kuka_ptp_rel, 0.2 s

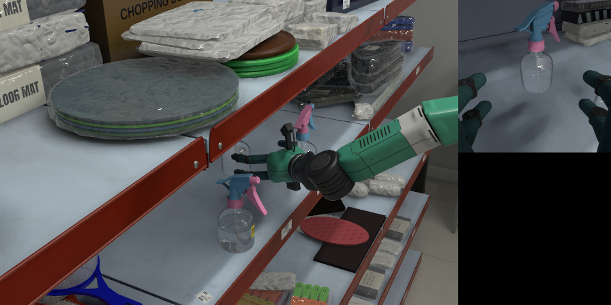R joints 26 11 114 79 -48 33, 460 -403 92, 25 -93 -26, -97 -26 0, 108, tips 18 -62 147, 18 62 147, -18 62 146, -18 -62 146. Torso joints 781. Camera 806 671 666, -22 -87 -44, -96 26 -3

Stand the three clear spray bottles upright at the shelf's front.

PTP_REL {A1 1.16, A2 1.18, A3 -0.59, A4 -1.37, A5 0.82, A6 1.06}
GRIP(98.6)
SET_thumb({thumb_x 0.0, thumb_y 5.4, thumb_z 0.2})
SET_index({index_x 0.0, index_y -5.3, index_z 0.0})
SET_middle({middle_x 0.0, middle_y -6.0, middle_z 0.1})
SET_ring({ring_x 0.0, ring_y 5.0, ring_z 0.3})
